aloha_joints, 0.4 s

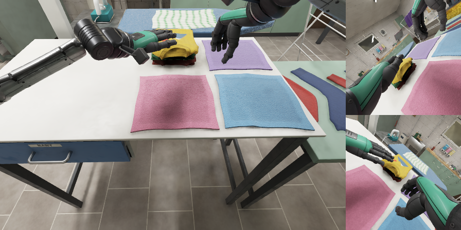R joints 89 50 -68 104 67 -70 40, 577 -136 1042, 6 10 -99, 96 26 8, 43, tips 15 18 124, 21 76 125, 4 75 126, -13 76 122, -28 78 110. L joints 72 44 -63 103 51 -45 26, 611 49 989, 33 -23 -91, -75 52 -41, 30, tips 56 -104 74, 27 -143 97, 4 -154 102, -18 -145 98, -40 -123 86. Torso joints 236. Base. Head 0 42. Camera 139 0 1283, 65 0 -76, 0 -100 0
[1.259, 0.760, -1.108, 1.794, 0.882, -0.777, 0.457, 0.31, 0.056, -0.104, 0.074, 0.027, -0.143, 0.097, 0.004, -0.154, 0.102, -0.018, -0.145, 0.098, -0.040, -0.123, 0.086, 1.557, 0.880, -1.186, 1.818, 1.161, -1.230, 0.690, 0.44, 0.015, 0.018, 0.124, 0.021, 0.076, 0.125, 0.004, 0.075, 0.126, -0.013, 0.076, 0.122, -0.028, 0.078, 0.110, 0.236, 0.000, 0.000, 0.000, -0.002, 0.733]

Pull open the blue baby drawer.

[1.261, 0.750, -1.111, 1.774, 0.889, -0.772, 0.446, 0.31, 0.056, -0.103, 0.074, 0.027, -0.143, 0.097, 0.004, -0.154, 0.102, -0.018, -0.144, 0.098, -0.040, -0.123, 0.086, 1.555, 0.871, -1.189, 1.798, 1.162, -1.225, 0.680, 0.45, 0.015, 0.017, 0.124, 0.021, 0.075, 0.125, 0.004, 0.075, 0.125, -0.013, 0.076, 0.122, -0.028, 0.078, 0.110, 0.236, -0.072, 0.004, -0.004, -0.003, 0.734]
